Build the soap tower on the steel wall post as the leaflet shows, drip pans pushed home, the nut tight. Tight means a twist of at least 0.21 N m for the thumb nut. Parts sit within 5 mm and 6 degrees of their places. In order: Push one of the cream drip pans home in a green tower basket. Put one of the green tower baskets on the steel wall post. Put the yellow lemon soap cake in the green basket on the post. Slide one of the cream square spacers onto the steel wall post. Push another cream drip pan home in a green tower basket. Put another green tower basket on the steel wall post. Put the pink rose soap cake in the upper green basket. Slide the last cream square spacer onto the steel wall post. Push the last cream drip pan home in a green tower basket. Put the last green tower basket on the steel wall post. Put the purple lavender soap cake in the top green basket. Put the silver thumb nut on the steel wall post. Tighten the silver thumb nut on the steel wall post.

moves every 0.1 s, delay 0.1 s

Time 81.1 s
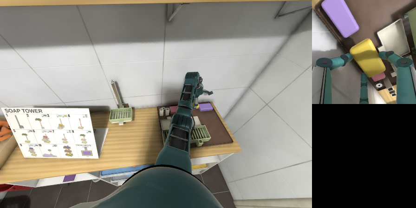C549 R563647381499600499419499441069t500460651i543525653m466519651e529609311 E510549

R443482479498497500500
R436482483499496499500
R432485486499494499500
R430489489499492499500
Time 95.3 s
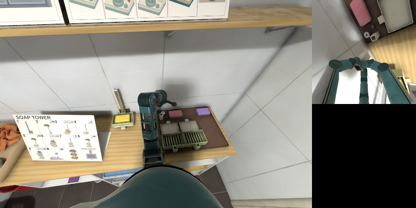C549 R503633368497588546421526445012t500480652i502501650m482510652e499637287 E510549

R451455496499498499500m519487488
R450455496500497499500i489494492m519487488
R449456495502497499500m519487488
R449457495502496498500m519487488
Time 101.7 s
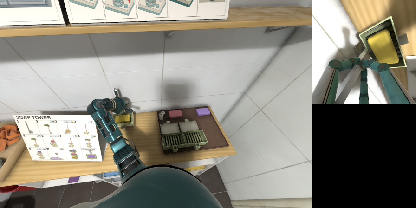C549 R444649368495589545420523444012t500481651i502501650m482510652e470630285 E510549

Rt500499500i501500500m499500500
Rt500499500i502501500m499501500
Rt500498499i503502500m499501499
Ri503502500m499501499
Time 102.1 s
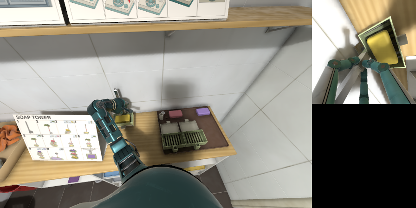C549 R444650367495589545420523444015t500478652i503502650m480511652e470631285 E510549

Rt500493500i509505501m494503500
Rt500492501i514508502m494504501
Rt500495501i516509502m496502501
Rt500500501m500500501
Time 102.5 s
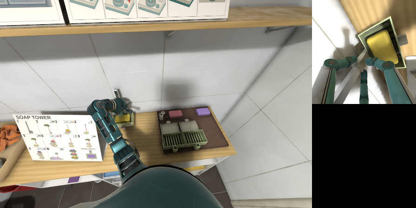C549 R444650367495589545420523444028t500472652i511506651m476514652e470631285 E510549

R500498500t500503500m502499500
R500496499i503502500
R501491497
R501484493
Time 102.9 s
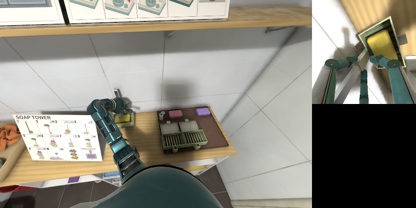C549 R444649367495589545420523444036t500473652i522513652m476514652e470630285 E510549

R503478487499500500500t500498500i502501500m499501500
R512476480496499499500
R526480479493499497500
R544489485490499496500
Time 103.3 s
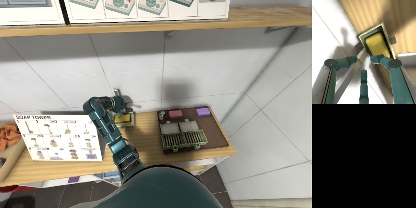C549 R448640360495591542421522443039t500472652i524514652m475514652e470630285 E510549

R558498494488500495500
R566506501488502496500
R567509505489503496500
R567511507490504497500
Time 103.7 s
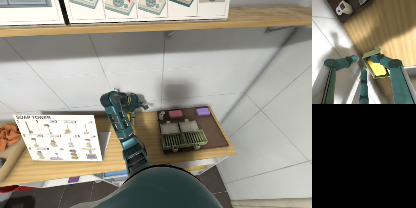C549 R472640358501596527422517440040t500471652i524514652m475514652e478632288 E510549

R567512507490504497500
R567512507491505498500
R567512507492505499500
R567512506493504499500
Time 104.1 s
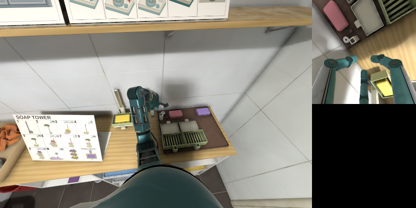C549 R500645361505599513418511443040t500471652i524514652m475514652e492632293 E510549

R566512506493503499500
R566513505494502499500
R566514504495501500500
R565517503495500501500
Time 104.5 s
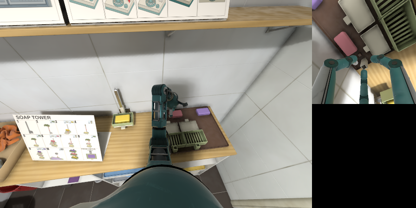C549 R529650362506600502416506446040t500471652i524514652m475514652e506631296 E510549

R562519503495499501500
R557522502496497502500
R547525501496496502500
R532525501498496502500
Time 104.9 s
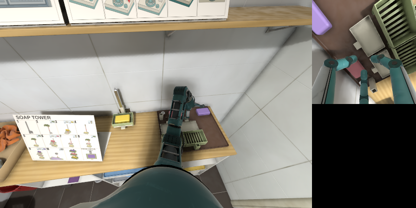C549 R554659363502600494418499443040t500471652i524514652m475514652e520628298 E510549

R518523501499497502500
R507517500500498500500
R502510500
R499505500
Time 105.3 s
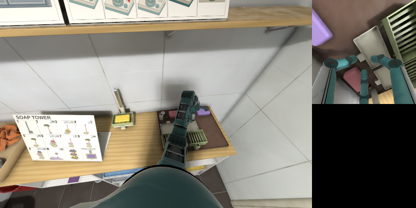C549 R561667363500600492420496440040t500471652i524514652m475514652e525627297 E510549

R499502500500500500500
hold
hold
R500502500
R500505500
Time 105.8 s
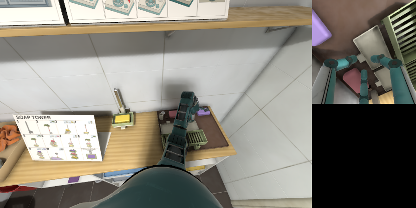C549 R561669363501600492420496440040t500471652i524514652m475514652e525627297 E510549

R500511500
R500516500
R500518500
R500515501
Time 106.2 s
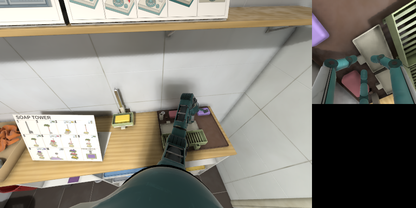C549 R561673363501600492420496440040t500471652i524514652m475514652e524628296 E510549

R500510501
R500506500
R500503500
hold
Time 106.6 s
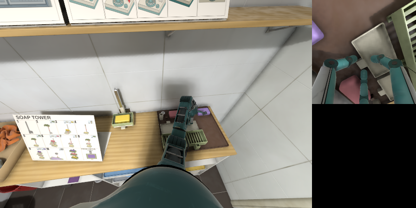C549 R561678363501600492420496440040t500471652i524514652m475514652e524628296 E510549

hold
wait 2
R500502499
R500503499
R500503500
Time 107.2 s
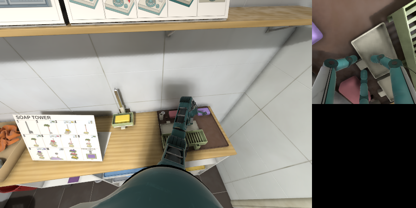C549 R561678363501600492420496440040t500471652i524514652m475514652e524628296 E510549

R500503500t500504500i496498500m504497500
hold
Rt500504500
Rt500504500i496498500m505497500
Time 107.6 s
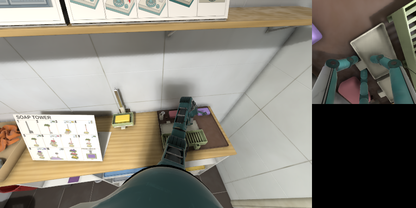C549 R561679363501600492420496440035t500474652i523513652m478513653e524628296 E510549

Rt500504500m501500500
Rt500499500i497498501
Ri496498501
hold
Ri496497500
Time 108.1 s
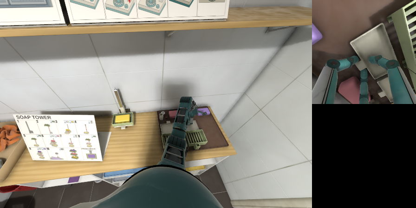C549 R561678363501600492420496440032t500475653i519511653m478513653e524628296 E510549

Ri495497500
Ri495497500
hold
Ri496498500
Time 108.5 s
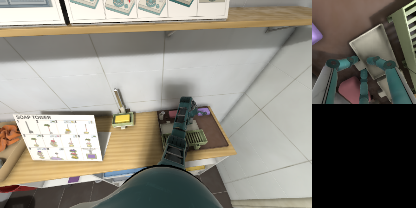C549 R561678363501600492420496440028t500474652i514508652m478513653e524628296 E510549

Ri497498501
Ri497498501
R499504500i497498501
Ri496498500
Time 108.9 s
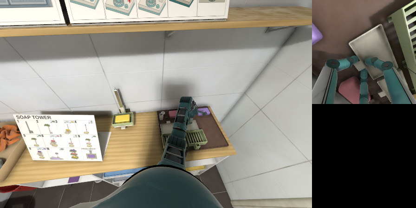C549 R561678364501600492420496440025t500474652i511506652m478513653e524628296 E510549

R499504501i496497500
Ri496498500
Ri496498500
Rt500503499i498499499m504498498
